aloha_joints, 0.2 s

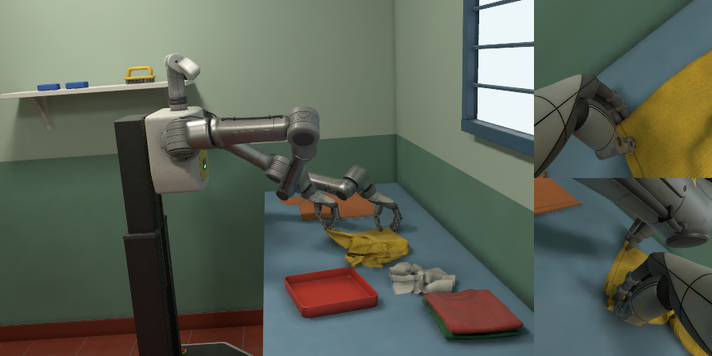R joints 92 30 -123 117 29 -64 132, 566 -1 854, 1 0 -100, 100 7 1, 0, tips 18 47 132, 26 61 136, 7 59 134, -12 55 131. L joints 54 12 -52 59 19 -63 56, 801 34 817, 1 0 -100, -100 0 -1, 32, tips 15 -27 134, 25 -75 135, 6 -76 135, -12 -75 131. Torso joints 750. Base. Camera 362 -1894 1482, 0 98 -22, 100 -1 -7
[0.944, 0.209, -0.916, 1.029, 0.336, -1.091, 0.981, 0.31, 0.015, -0.027, 0.134, 0.025, -0.075, 0.135, 0.006, -0.076, 0.135, -0.012, -0.075, 0.131, 1.607, 0.522, -2.142, 2.035, 0.498, -1.115, 2.311, 0.00, 0.018, 0.047, 0.132, 0.026, 0.061, 0.136, 0.007, 0.059, 0.134, -0.012, 0.055, 0.131, 0.750, 0.000, 0.000, 0.000]

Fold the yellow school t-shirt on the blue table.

[0.934, 0.213, -0.917, 1.041, 0.328, -1.093, 0.986, 0.30, 0.015, -0.029, 0.134, 0.025, -0.072, 0.135, 0.006, -0.074, 0.135, -0.012, -0.074, 0.131, 1.607, 0.522, -2.142, 2.035, 0.499, -1.114, 2.310, 0.00, 0.018, 0.057, 0.128, 0.023, 0.050, 0.132, 0.007, 0.058, 0.134, -0.012, 0.055, 0.131, 0.750, 0.000, 0.000, 0.000]
